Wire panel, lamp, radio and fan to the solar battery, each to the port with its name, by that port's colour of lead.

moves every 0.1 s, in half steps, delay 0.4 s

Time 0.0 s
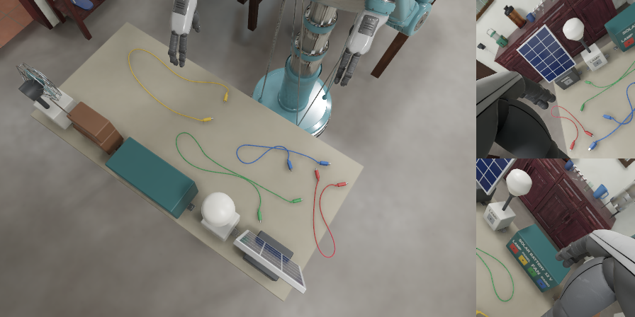C570 R473679393500600500465500406096t515488623i521606624m504606625e469661481 L575676380500600500535500594096t515512623i521394624m504394625e625682425

hold
L495500487e503496488
L489500469e508486469
L478500443e512474443
L469500420e517460421
L463500401e520444410
L460500389e519430405
L460500389e511426417
L463500397e493436439
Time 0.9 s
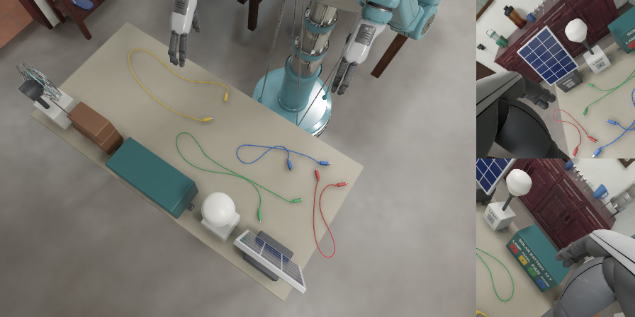C570 R473679393500600500465500406096t515488623i521606624m504606625e469661481 L571676369501600500535500594096t515512623i521394624m504394625e628677414

L471498418e489446456
L478500441e489462471
L488500464e494478485
hold
hold
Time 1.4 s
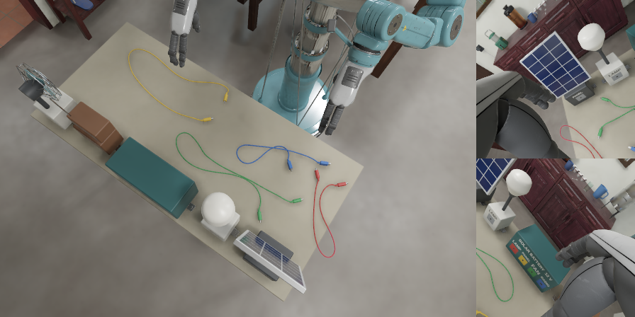C570 R473679393500600500465500406096t515488623i521606624m504606625e469661481 L561676342501600501535499594096t515512623i521394624m504394625e628659395

hold
hold
R500502500 L500502498
R500508500e500510500 L500508498e496512502
R500518500e500520498 L500518500e494524503
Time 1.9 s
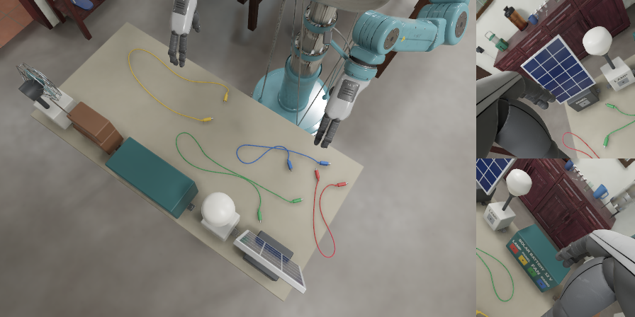C570 R473679393500600500465500406096t515488623i521606624m504606625e469661481 L559676338500600500535500594096t515512623i521394624m504394625e627656393

R500526500e500528498 L500526502e494534503
R500532500e500534498 L500532500e494540501
R500540500e500542498 L500540500e494546501
R500548500e500546500 L500548500e496550502
R500554498e500548502 L500554500e496554504
R498552500e500546500 L500552500e496552504
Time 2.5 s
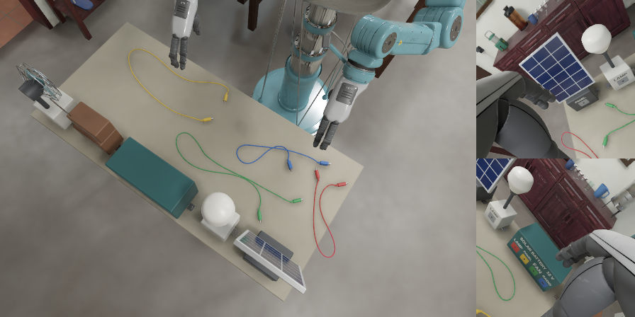C570 R473683393500600500465500406096t515488623i521606624m504606625e469667481 L559681337500600500535500594096t515512623i521394624m504394625e626663394

R500542500e498542498 L500542500e496546500
R500538500e496540498 L500538500e496544498
R500540500e496542498 L500540500e496546498
R500542500e498544498 L500544500e496548498
R500544500e498544498 L500544500e496548498
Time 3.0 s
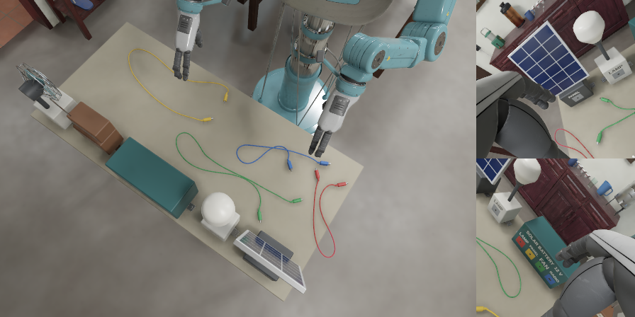C570 R473695393500600500465500406096t515488623i521606624m504606625e469677481 L559693337500600500535500594096t515512623i521394624m504394625e625674394

R500542500e498544498 L500542500e496546498
R500540500e496542496 L500540500e496546496
R500542500e496544496 L500542500e494548495
R500546500e496546498 L500546500e494550497
R500544500e496544498 L500544500502500500500e494548497
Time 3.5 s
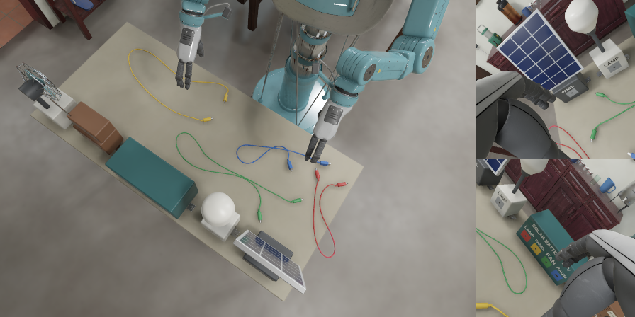C570 R473706393500600500465500406096t515488623i521606624m504606625e468688481 L559704337500600500535500594096t515512623i521394624m504394625e624687394

R500540500e496542496 L500540500e494546495
R500542500e496544496 L498542500e496548496
R500542500e496544496 L498542500e496550496
R500542500502500500500e496544496 L500542500e496550496
R498540500e496542496 L500540500e496548496
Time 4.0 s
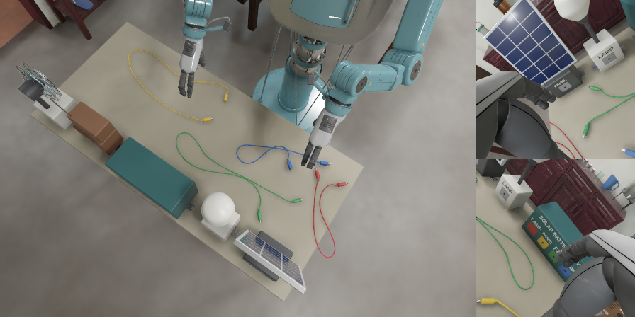C570 R473719393500600500465500406096t515488623i521606624m504606625e467702480 L559717337500600501535499594096t515512623i521394624m504394625e623703393

R500542500e496542498 L500542500e496548496
R500540500e494542497 L500540500e496548496
R500542500e496544500 L500542500e496550496
R500542500e496544500 L500542500e496550496
R500540500e494542497 L500540500e496550496
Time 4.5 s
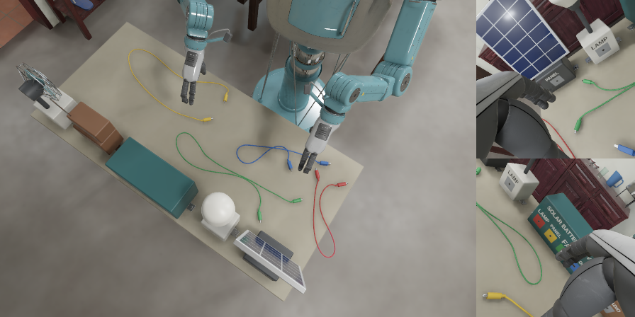C570 R473730393500600501465501406096t515488623i521606624m504606625e466714479 L559728337500600501535499594096t515512623i521394624m504394625e623716392

R500538500e494542497 L500540500e495550493
R500540500e494544497 L500542500e494550495
R500542500e496544500 L500542500e494550495
R500540500e494542499 L500538500e494550495
R500538500e494542497 L500536500e492550495
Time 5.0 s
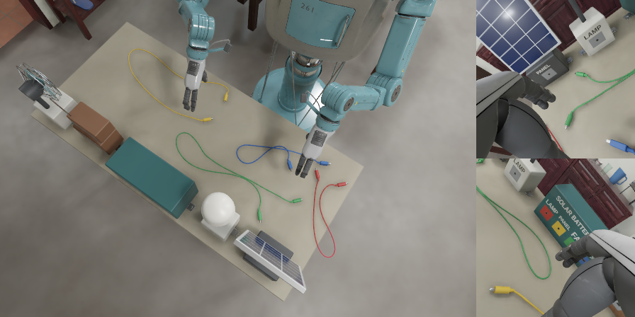C570 R473741393500600501465501406096t515488623i521606624m504606625e465726479 L559739337500600501535499594096t515512623i521394624m504394625e622729391

R500532500e492540495 L500532500e491548493
R500524500498500500500e491536493 L500524500e491542491
R500516500e494524497 L500514500498500500500e492530495
Le494514501
hold
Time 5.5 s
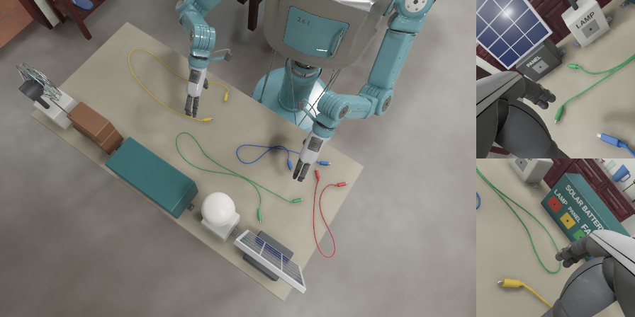C570 R473751393500600501465501406096t515488623i521606624m504606625e464735478 L559748337500600501535499594096t515512623i521394624m504394625e620740390

hold
hold
hold
L504502498
L515498492e519494488
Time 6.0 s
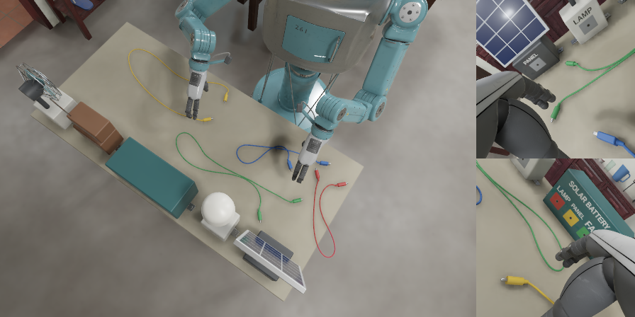C570 R473754393500600500465500406096t515488623i521606624m504606625e462740478 L559751337500600500535500594096t515512623i521394624m504394625e619747389

L531494479e541486476
L552488464e562476465
L568484453e566476469
L572484452e557480480
L570484454
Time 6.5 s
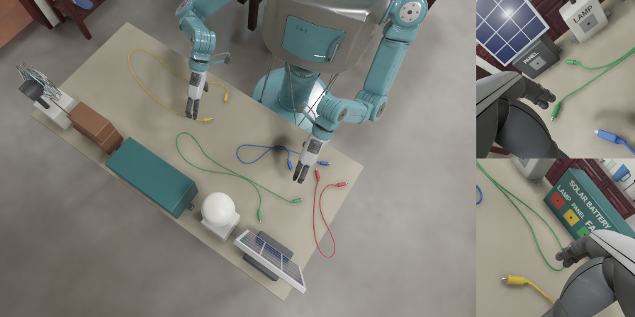C570 R473754393500600500465500406096t515488623i521606624m504606625e462740478 L561751336500600500535500594096t515512623i521394624m504394625e623745387

L554488464
L537492474
R500500500 L518496486
hold
hold
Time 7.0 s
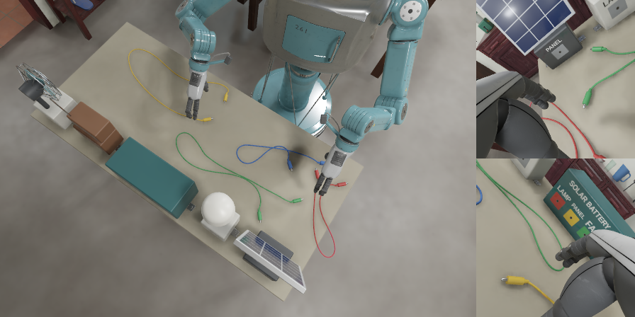C570 R473754393500600500465500406096t515488623i521606624m504606625e462740478 L579747324500600500535500594096t515512623i521394624m504394625e637740381

hold
B502503498
B506510494
B513520487
B520530481
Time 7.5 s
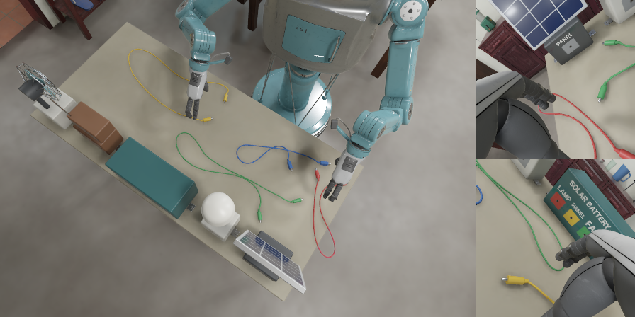C570 R473754393500600500465500406096t515488623i521606624m504606625e462740478 L582746322500600500535500594096t515512623i521394624m504394625e638739381

B526539475
L502502498 B531545471
B534549469
B535550468
B534550467
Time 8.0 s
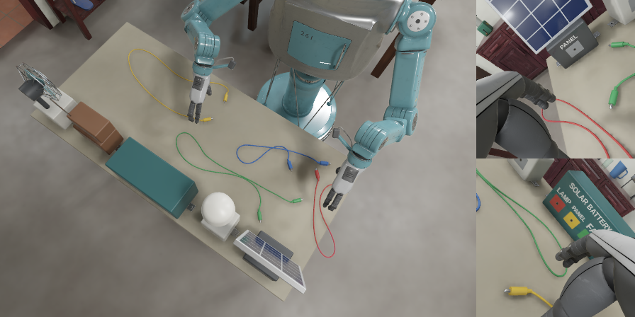C570 R477754387500600500459500409096t515488623i521606624m504606625e471740472 L581746310500600500540500592096t515512623i521394624m504394625e641740365

B532547469
B529543472
B525536476
B519528482
B512518488
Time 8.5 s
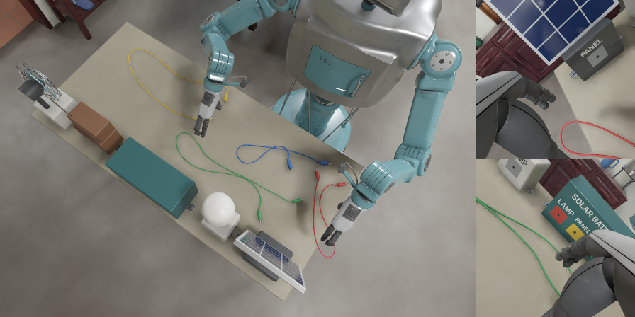C570 R484754373500600500448500414096t515488623i521606624m504606625e489740458 L579747283500600500551500586096t515512623i521394624m504394625e644740331

B505508495
hold
hold
hold
hold
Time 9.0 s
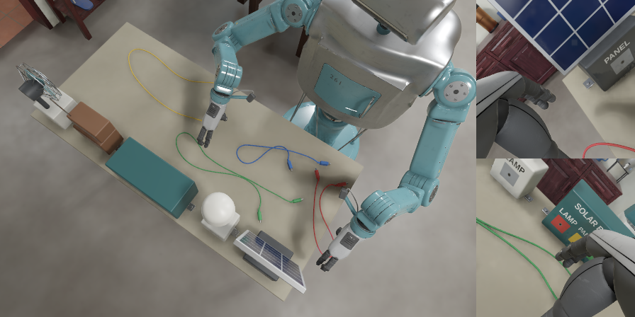C570 R487754365500600500443500418096t515488623i521606624m504606625e497740451 L576747270500600500557500582096t515512623i521394624m504394625e644740314

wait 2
Ri499500500m500496500
Ri497500500m500476497
Ri496500500m501449480
Ri495500500m502445456
Rm502466457
